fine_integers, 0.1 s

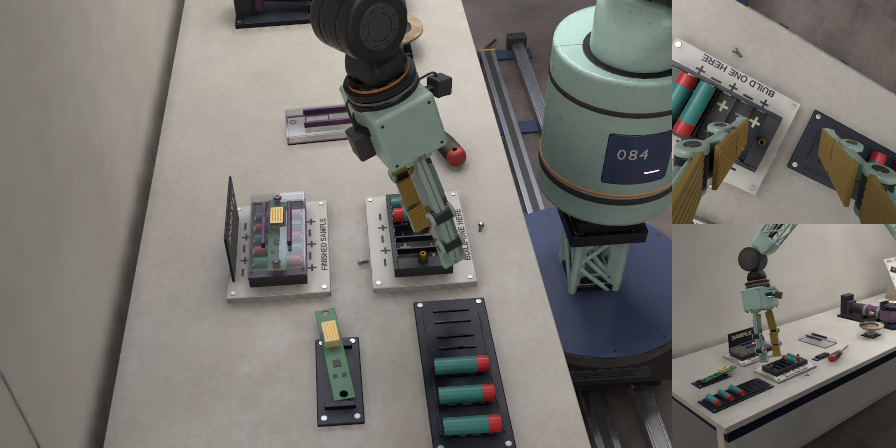R 542 -437 100, 5 26 -96, 93 33 14, 83. Camera 1418 -556 933, -74 -1 -68, 4 100 -6
54217,-43746,9987,-17197,-24691,-3793,8259

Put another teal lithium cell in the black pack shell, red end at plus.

57561,-43484,9687,-21880,-21373,-5684,8258
